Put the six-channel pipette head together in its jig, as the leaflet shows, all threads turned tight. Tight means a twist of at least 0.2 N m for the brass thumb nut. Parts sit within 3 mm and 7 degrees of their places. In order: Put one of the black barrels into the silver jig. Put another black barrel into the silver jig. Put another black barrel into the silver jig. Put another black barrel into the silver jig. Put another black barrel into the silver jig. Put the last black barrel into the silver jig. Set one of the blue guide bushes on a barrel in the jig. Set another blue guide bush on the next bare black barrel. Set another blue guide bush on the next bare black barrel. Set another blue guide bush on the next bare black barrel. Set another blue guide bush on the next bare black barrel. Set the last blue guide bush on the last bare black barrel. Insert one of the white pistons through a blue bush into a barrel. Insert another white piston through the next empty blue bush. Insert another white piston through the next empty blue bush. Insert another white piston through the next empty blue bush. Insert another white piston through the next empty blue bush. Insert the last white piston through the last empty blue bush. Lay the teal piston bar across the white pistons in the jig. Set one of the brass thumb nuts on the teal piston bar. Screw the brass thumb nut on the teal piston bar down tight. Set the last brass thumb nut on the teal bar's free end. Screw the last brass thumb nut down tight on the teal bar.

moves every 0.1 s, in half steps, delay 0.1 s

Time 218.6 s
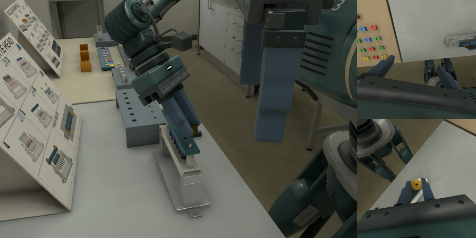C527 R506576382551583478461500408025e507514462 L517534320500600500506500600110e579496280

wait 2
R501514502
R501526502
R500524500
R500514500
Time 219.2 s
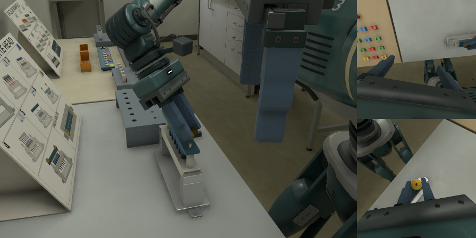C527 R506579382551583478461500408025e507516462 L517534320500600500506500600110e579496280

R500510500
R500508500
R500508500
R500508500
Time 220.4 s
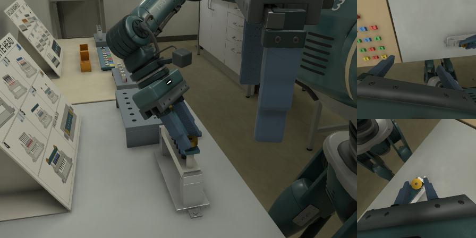C527 R506583382551583478461500408035e506518461 L517534320500600500506500600110e579496280

R502500499511500524500
R500500500511500529500
R497500499511500529500e519446481
R497502499514500529500
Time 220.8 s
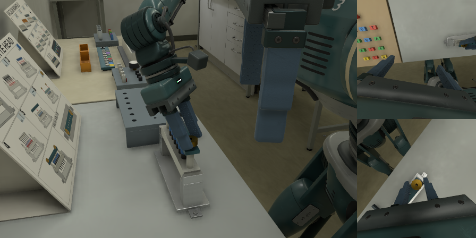C527 R506583382537592484461500408035e508511460 L517534320500600500506500600110e579496280

R498502501514500529500
R498502501511500529500
R498502501511500529500
R497502499514500529500
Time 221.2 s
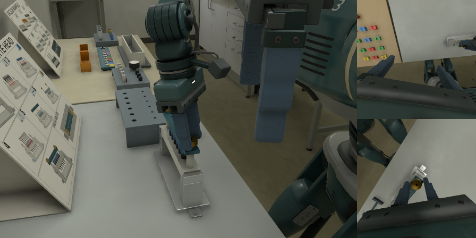C527 R505584382516598493461500408035e513500454 L517534320500600500506500600110e579496280

R497502499513502527500
R498502501508500516500
R498500501502500506500
hold
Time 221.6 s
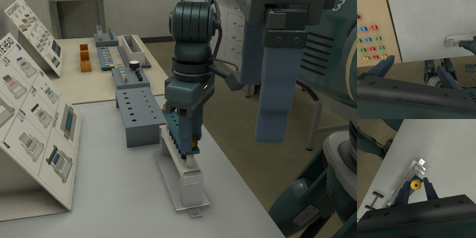C527 R505584383500600500461500408035e518493447 L517534320500600500506500600110e579496280

hold
R502500499500454500500
R502500499500410500500
R498502501500392500500
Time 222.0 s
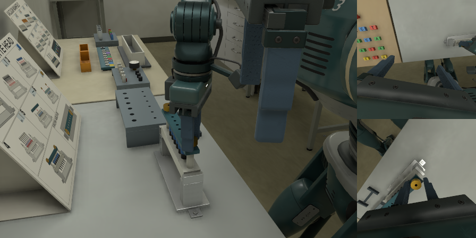C527 R505584382500600500482500402035e517494448 L517534320499600500506500600110e579496280

R498502501500392500500
R501500502500390500500
R501500502500390500500
R500500500500390500500
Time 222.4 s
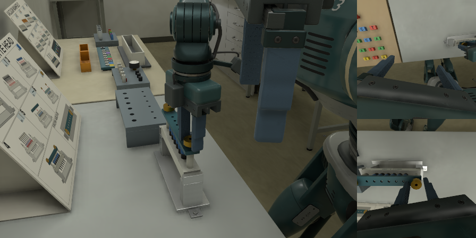C527 R505584383500600500559500419035e513501452 L517534320500600500506500600110e579496280

R499500498500390500500
R500500500500392500500e492520505
R500500500500390500500
R500500500500390500500
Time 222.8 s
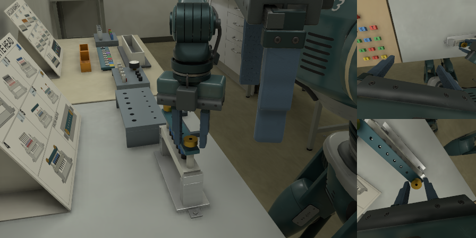C527 R505584383500600500599500487035e510507454 L517534320500600500506500600110e579496280

R500502500500390500500
R501502502500390500500
R501500502500392500500
R500500500500392500500e495514503
